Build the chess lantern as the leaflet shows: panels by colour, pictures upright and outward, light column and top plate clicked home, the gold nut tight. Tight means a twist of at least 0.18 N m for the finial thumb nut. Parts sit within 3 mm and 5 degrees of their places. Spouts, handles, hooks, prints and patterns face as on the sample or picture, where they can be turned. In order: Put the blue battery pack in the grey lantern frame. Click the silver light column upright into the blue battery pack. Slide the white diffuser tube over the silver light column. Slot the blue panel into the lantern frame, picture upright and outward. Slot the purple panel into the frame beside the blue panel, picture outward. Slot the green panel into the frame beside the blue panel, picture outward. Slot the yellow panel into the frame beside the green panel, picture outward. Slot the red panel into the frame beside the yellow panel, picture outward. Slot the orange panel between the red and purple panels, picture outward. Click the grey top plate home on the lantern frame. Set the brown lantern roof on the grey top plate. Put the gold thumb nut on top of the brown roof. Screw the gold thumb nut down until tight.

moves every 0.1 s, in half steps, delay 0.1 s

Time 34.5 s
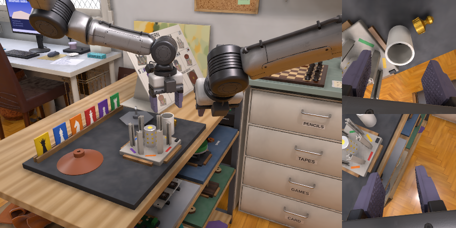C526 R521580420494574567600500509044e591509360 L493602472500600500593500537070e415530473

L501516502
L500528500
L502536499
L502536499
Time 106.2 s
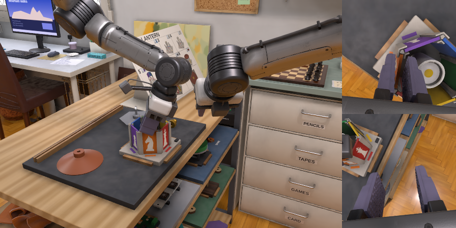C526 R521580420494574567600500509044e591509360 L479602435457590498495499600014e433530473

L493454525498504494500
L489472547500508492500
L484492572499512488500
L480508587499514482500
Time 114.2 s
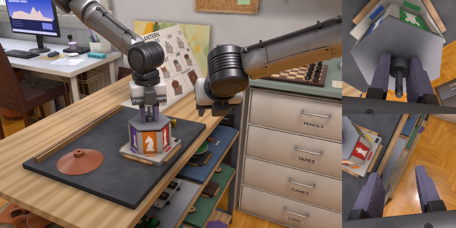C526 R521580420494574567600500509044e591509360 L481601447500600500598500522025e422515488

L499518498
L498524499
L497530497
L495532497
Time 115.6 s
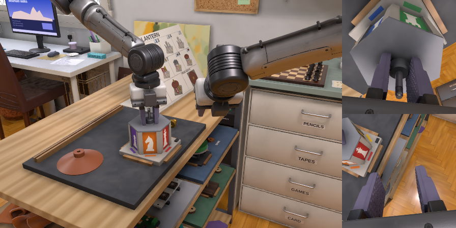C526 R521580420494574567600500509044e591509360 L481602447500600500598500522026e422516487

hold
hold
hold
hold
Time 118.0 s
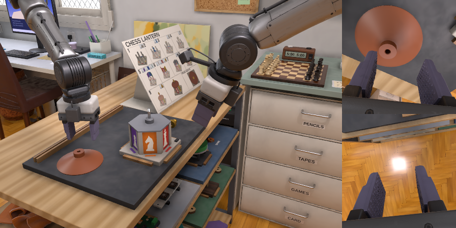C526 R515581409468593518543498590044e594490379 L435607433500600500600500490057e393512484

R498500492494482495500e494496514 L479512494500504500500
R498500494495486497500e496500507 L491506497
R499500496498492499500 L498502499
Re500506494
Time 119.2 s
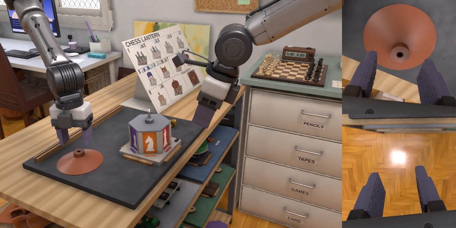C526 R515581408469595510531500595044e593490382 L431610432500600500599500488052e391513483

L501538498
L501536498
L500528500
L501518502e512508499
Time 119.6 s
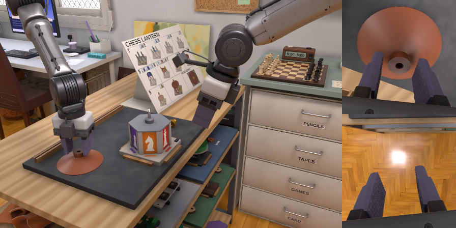C526 R515581407469595510531500595044e593490382 L431618432499600500599501487043e394518481

hold
L500502500
R500500500
L500502500502500499482
hold
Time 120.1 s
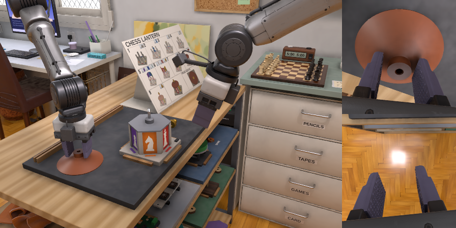C526 R515581408469595510531500595044e593490382 L431619432500600500599500487043e395518481

hold
hold
hold
hold
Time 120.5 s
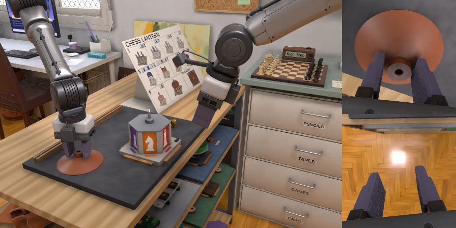C526 R515581408469595510531500595044e593490382 L432619432500600501599500487035e395518480

hold
hold
L500500500498500501493
L500500500498500501504
L500500500500500500500
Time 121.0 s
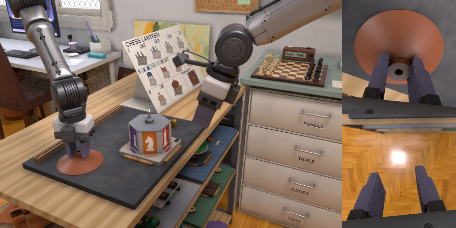C526 R515581407469595510531500595044e593490382 L432619432500600500599500487029e395518480

hold
hold
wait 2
L500490500
L501478502
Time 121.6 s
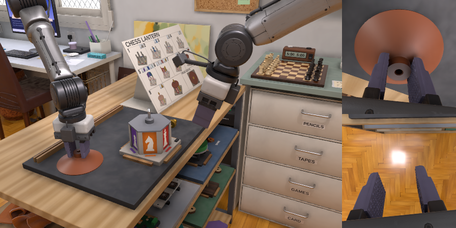C526 R515581407469595510531500595044e593490382 L432619432500600500599500487029e395518480

L508462512500504500500
L518446524500510500500
L532436538500516500500e489458526
L540430549500520500500e492454529
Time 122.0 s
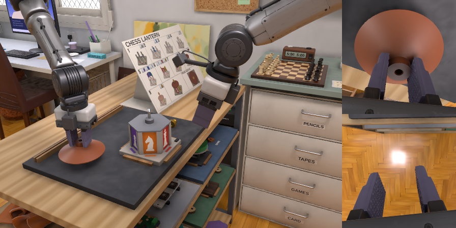C526 R515581408469595510531500595044e593490382 L435608437500600500598500480029e393511485

L546432557500522500500
L552432562500524500500
L555436565500526500500
L555442567500528500500
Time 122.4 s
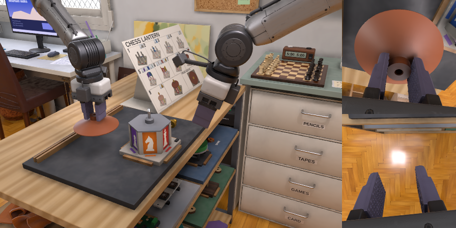C526 R515581408469595510531500595044e593490382 L444595447500600500594500466029e394503491

L556452569500528500500
L558460568500526500500
L552468562500524500500
L543474552500520500500
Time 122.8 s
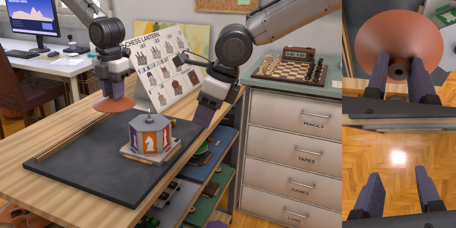C526 R515581408469595510531500595044e593490382 L456586461500600500586500449029e401492498

L532480538500516500500
L523486527500510500500
L513492515500506500500
L504496507
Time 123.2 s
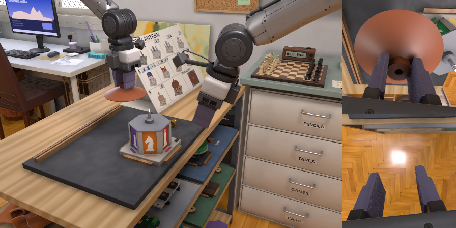C526 R515581408469595510531500595044e593490382 L462582469500600500580500440029e405487501

L501500502502502499500
hold
L500500500500500500500
hold
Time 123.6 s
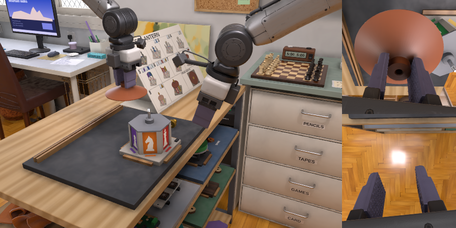C526 R515581407469595510531500595044e593490382 L462582469500600501579500439029e406486501

hold
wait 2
L506500492
L516500483
L531500464e540514501
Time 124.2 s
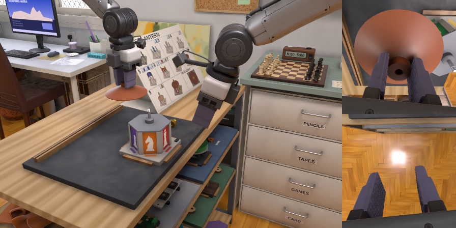C526 R515581408469595510531500595044e593490382 L463581469500600500579500439029e406486501

L543500450e556522500
L554500436e570530496
L557500431
L553504438
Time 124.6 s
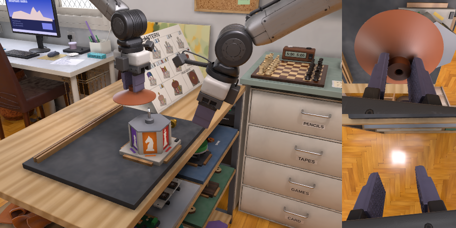C526 R515581407469595510531500595044e593490382 L471582459500600501579500439029e417491500

L543510450
L528522467
L515530481
L507532494
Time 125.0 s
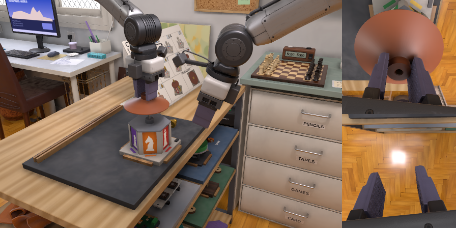C526 R515581407469595510531500595044e593490382 L480584448500600501579501439029e429498497

L501530498
L500528500
L500528500
L500526500
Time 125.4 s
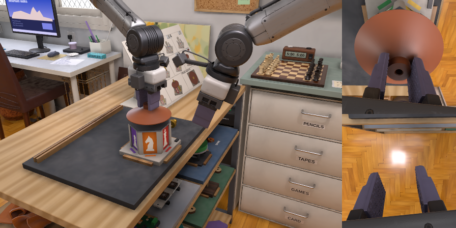C526 R515581407469595510531500595044e593490382 L481591447500600500579500439029e431502495

L500524500
L500518500
L500510500
hold
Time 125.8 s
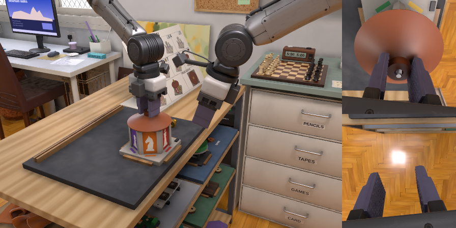C526 R515581407469595510531500595044e593490382 L481595447500600501579500439029e431505494

hold
L500500500500500500513
hold
hold
hold
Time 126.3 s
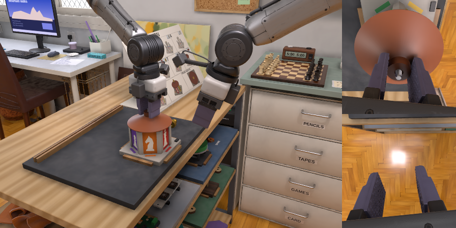C526 R515581407469595510531500595044e593490382 L481596447500600500579500439032e431505494

hold
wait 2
R500500500499496498500e501504496 L500492500
R500500500499492498500e502506493 L500482500
R500500500499484498500e501504498 L500466500
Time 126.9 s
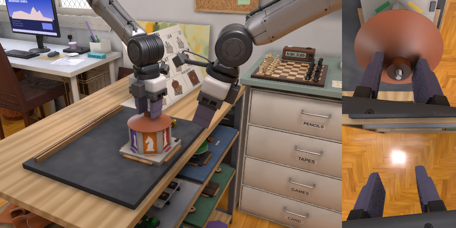C526 R515581407469595509530500596044e593490382 L481595447500600500579500439042e431504494

R501500498501476498500e497502503 L501456504
R501500498501470498500e498496507 L506460513
R499500498501466496500e495498510 L511476524500498500500
R500502500501464496500e495500510 L520502540500496500500
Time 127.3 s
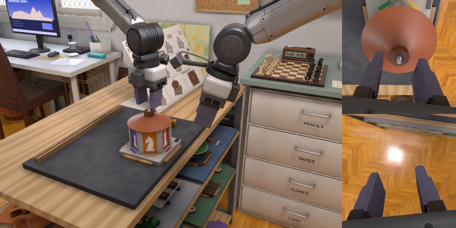C526 R515581407470595505514499599044e592490382 L481588448500600500579500439042e430500496

R500500500501462496500e495500510 L527522557500494500500
R501500498501462496500e495502510 L534540567500494500500
R501500498501462496500e494504508 L539548574500494500500
R501502498501462496500e493506506 L539554576500494500500
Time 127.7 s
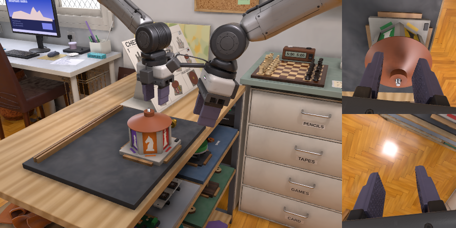C526 R515581407473596498487499599044e591491384 L487591459500600500582500442042e431498497

R501500498501462496500e493506506 L538554578500494500500
R501500498501462496500e495508504 L537552575500494500500
R501500498501462496500e494510502 L536548571500492500500
R502502499501464496500e494514500 L531544562
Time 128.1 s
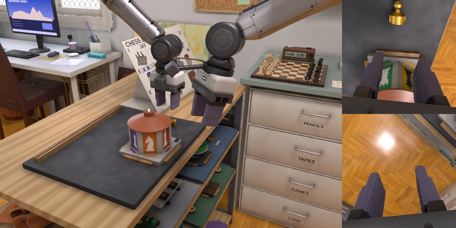C526 R515581406477597491460499592044e590492385 L495602475500600500584500446042e437502494

R502502499501464496500e494512502 L526538553499496498500
R501500498501468498500 L518528539501496498500
R500498500501474498500 L512516528
R501500502501480498500e493500511 L509508516
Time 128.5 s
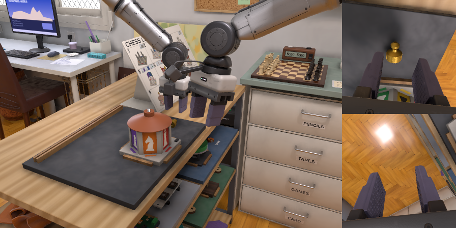C526 R516581406483598487438500579044e589494386 L500610486500600499586500449042e443506491

R500500500501486498500e498508499 L504506507
R501500498500492500500e501512489
R501500498500496500500e502512487
Re502508491
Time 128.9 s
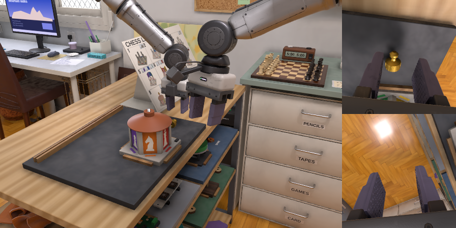C526 R516581406485598486430500571044e588494387 L502612488501600500586499449042e444507490

hold
hold
hold
L499500502498496501485
L495502504499492502500
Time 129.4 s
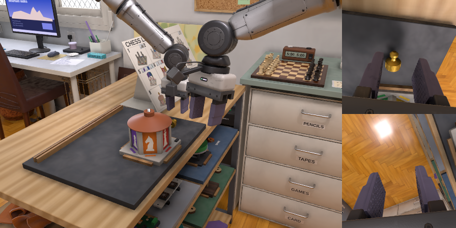C526 R516581406486598486430500571044e588495386 L502612488501600500586500449042e444507490

L493514504501490502500
L492526502500490500500
R500500500 L494538500
L496544501500496500500
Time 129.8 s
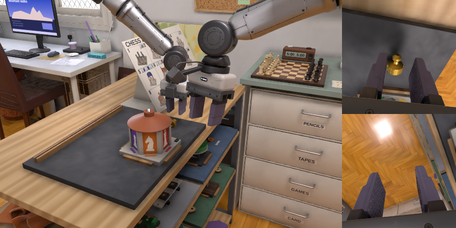C526 R516581406486598486430500571044e588495386 L500614489500600500589500455028e444509488

L500540500
L500532500
L500518500
L500510500
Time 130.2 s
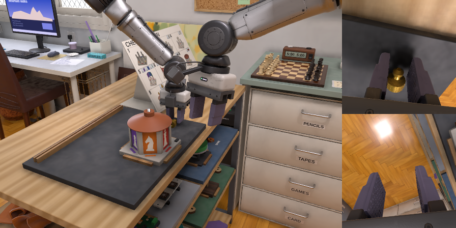C526 R516581406486598486430500571044e588495386 L500622489500600499590500456027e446515483

hold
hold
hold
L500500500500500500483
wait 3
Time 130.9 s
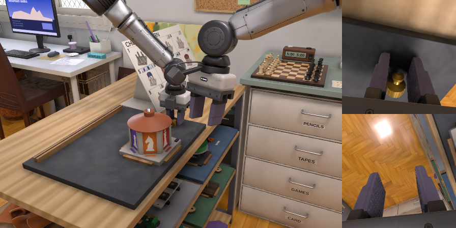C526 R516581406486598486430500571044e588495386 L500624489500600500590500457027e446516483

hold
hold
hold
hold
L500500500500500500494
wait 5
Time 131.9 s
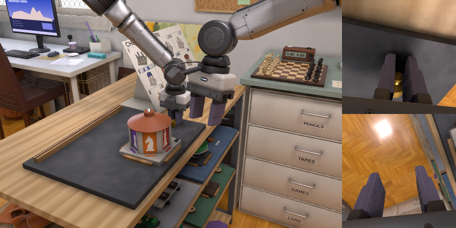C526 R516581406486598486430500571044e588495386 L500624489500600500590500457014e446516483

R500500500500496500500 L500490500
R500500500500492500500 L499476498502500499500
R501500502502484499500 L497458497505506496500e484464532
R500500500504476499500 L495448489510512493500
R500500500504468499500 L492446481516518489500
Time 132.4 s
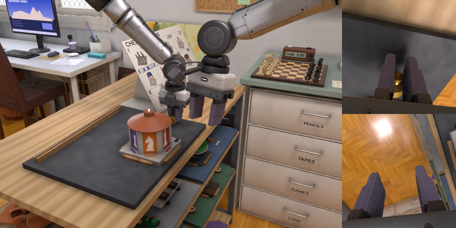C526 R516581406487598485425500567044e588495387 L500619488501600501589500455014e444512486

R502500499504464499500e494502508 L490452472521522487500
R502500499504462499500e496510499 L487458470523524485500
R501500498504462499500 L488462468522526483500
R500500500504462499500 L489462470522526481500
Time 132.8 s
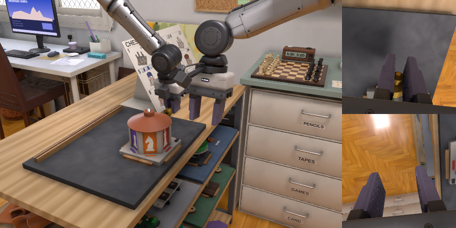C526 R516581406491599485411499546044e587495388 L498609483511598515582499442014e438505493

R501500502503462497500e492502509 L491460469523526479500
R502500499503462497500e497512497 L491460469523526479500
R502502499506460498500 L490462467520526477500
R502500501506460498500 L490464467518526476500
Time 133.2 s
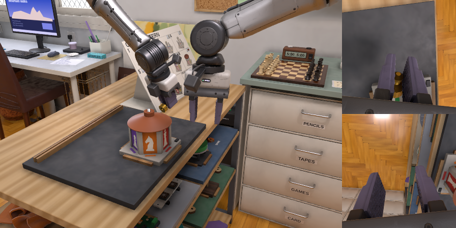C526 R516581406497599486402499520044e586495390 L495600477529592526569499428014e428504494

R501500504504462499500e497498505 L490464467518526476500
R501500502504462499500e498510494 L490466465515526475500
R502500499504462501500 L492466465515526475500
R500500500504462501500e499500502 L490468465515526473500
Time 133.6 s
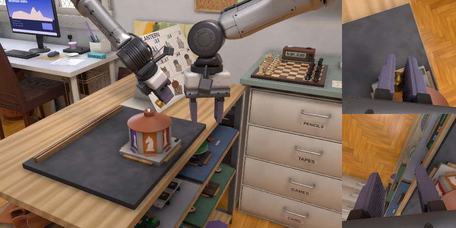C526 R517581406501599489400500491044e585495391 L493593470550582530554498416014e418505494

R501500502502462501500e502508493 L492468465512526471500
R498500501503462503500 L489470464510526472500
R500500500503462503500e500498500 L489470464510526472500
R501500502505460503500e502504493 L490470465510526472500
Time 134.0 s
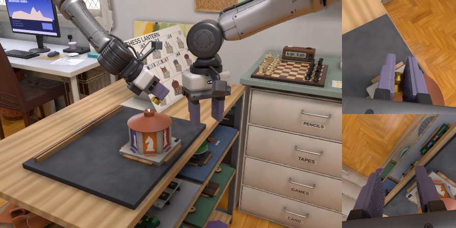C526 R517581406502600493408499461044e585495391 L491585461572565525535497406014e406507492

R500502500505462503500e503506491 L489474462510526472500
R500500500503462503500 L488478460508526471500
R501500502502462501500 L489480462505526469500
R499500502504462501500 L489486464505526469500e477508486
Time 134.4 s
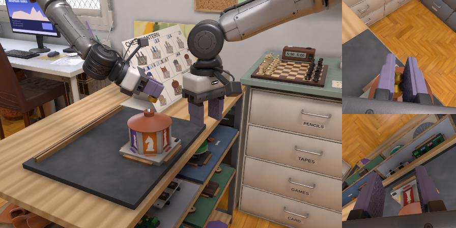C526 R517581406501600496421499439044e585496390 L489581454585550515518498402014e399508489

R500500500503464503500 L489490462504526470500e486510489
R501498502503468503500 L488494460502526470500e495512491
R501500502502472501500 L486498460502526470500
R498500501502478501500 L486500460499526469500
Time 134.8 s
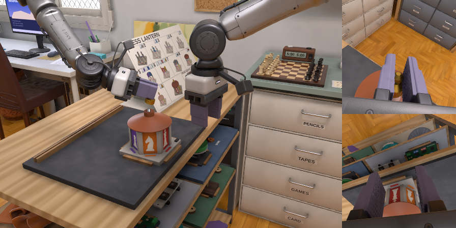C526 R517581407501600499439499421044e585492393 L486579446595530499500498400014e396511487

R500500500501486502500 L486504460498526471500
R502500499500492500500 L487504464496524474500e517518493
R500500500500496500500 L489504470498520478500e509518489
L489504478497516484500e507516489
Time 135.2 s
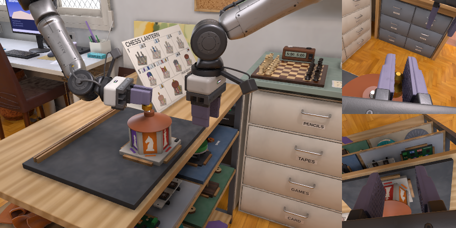C526 R517581407500600500449500414044e584490395 L483579439598510481481499402014e399514485

L494502485499510488504
L498502492498506494500
L499502496499502498500
L500500500
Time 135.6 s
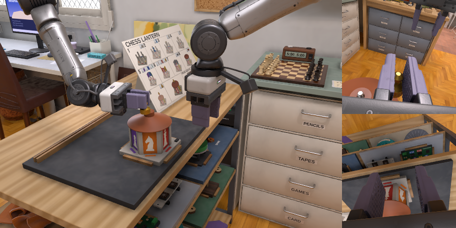C526 R517581407500600500450500414044e584490395 L481580435596501473473499404014e400516484

hold
hold
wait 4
L501500510
L502500522
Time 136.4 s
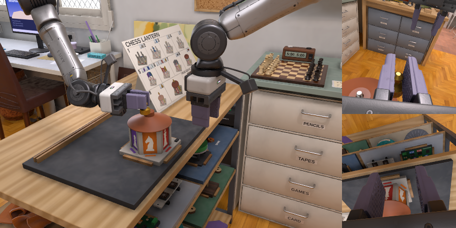C526 R517581407500600500449500414044e584490395 L482580435596501473473499404014e400516484

L505500538
L507500546501500498500
L506502542
L504508534
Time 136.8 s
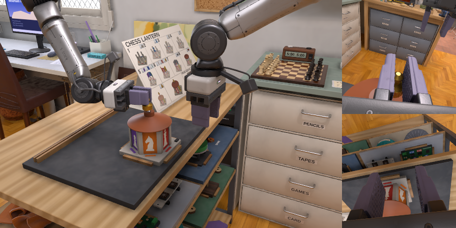C526 R517581407500600500449500414044e584490395 L483580444596500473473500404014e401514486

L502512520
L503514510
L502510501
L500506500
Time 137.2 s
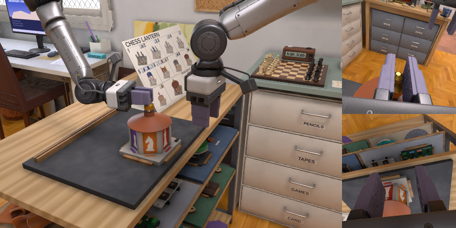C526 R516581407500600500449500414044e584490395 L483582447596499473473500404014e402514486

hold
L502502499
hold
hold
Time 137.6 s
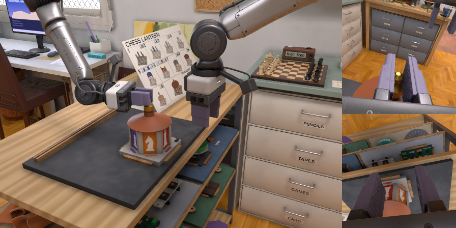C526 R516581407500600500449500414044e584490395 L483583447596500473473500404014e403515486

hold
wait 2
L500500500
hold
hold
